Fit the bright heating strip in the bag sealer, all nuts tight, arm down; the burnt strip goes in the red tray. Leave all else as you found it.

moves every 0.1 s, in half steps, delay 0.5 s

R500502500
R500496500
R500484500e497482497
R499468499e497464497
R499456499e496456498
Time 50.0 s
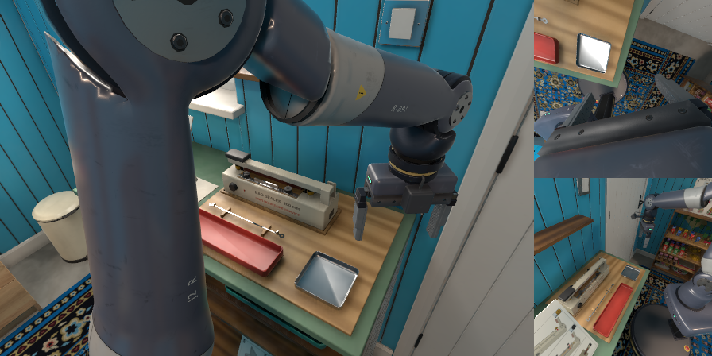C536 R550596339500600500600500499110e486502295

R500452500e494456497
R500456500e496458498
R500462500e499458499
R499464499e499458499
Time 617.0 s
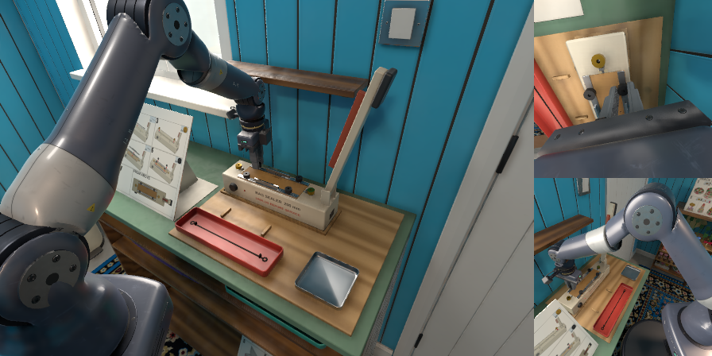C536 R488626441503600504560495580018e457519377

R501502499504608504500
R501502499504608504500
R501502499503608506500
R501500499503608506500
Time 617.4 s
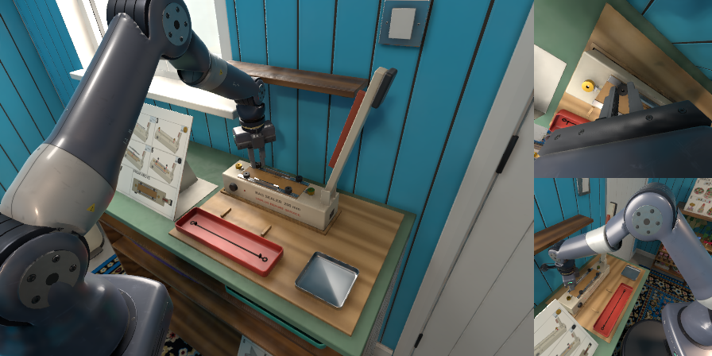C536 R488626441502600504599497510018e457519377

R501500499504608504500
R501500499504608504500
R501500499504608504500
R501500499504610504500
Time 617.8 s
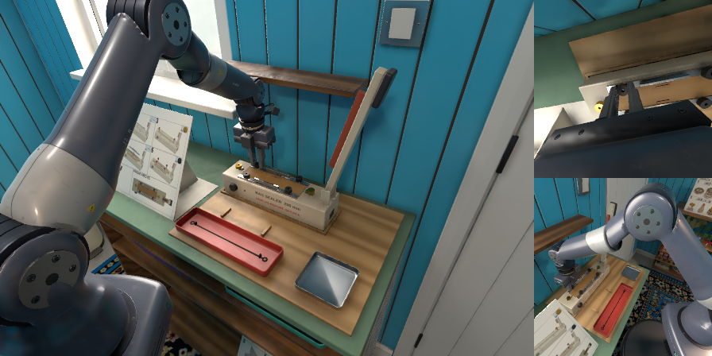C536 R488626441503600504574501433018e457519377

R501500499506610503500
R501500499506608503500
R501500499504606504500
R501500499504600504500
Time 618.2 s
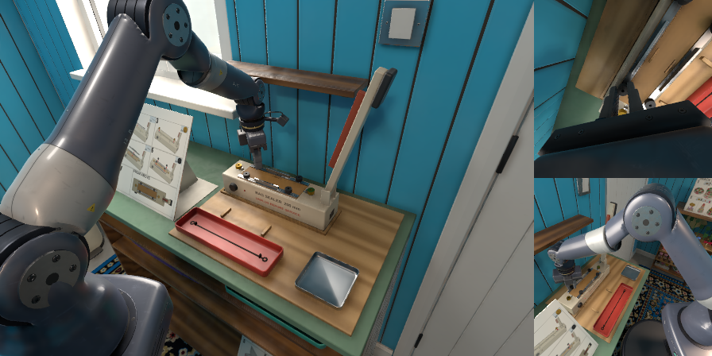C536 R488627441503600503502503400018e457519377

R500500497504562502500
hold
hold
R500500497499500499500
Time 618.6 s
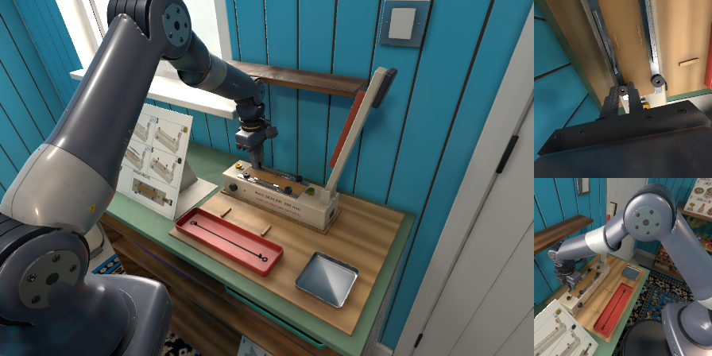C536 R488627441502600504427504432018e457519377

hold
hold
R500500497500480500506
R500500497500458497500
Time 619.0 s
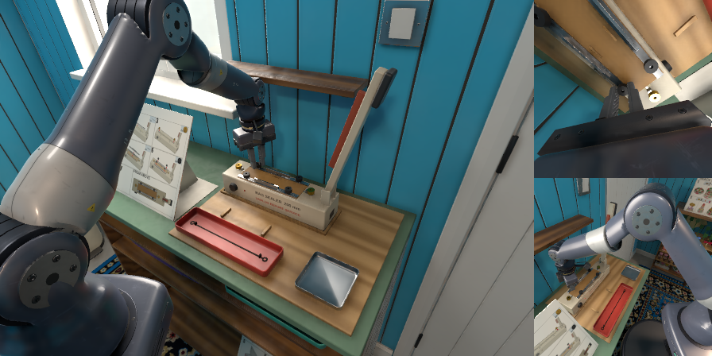C536 R488627441502600504411504454018e457519377

R501500499499430496500
R500502500497406494500
R499502499496394496500
R499500499496392496500
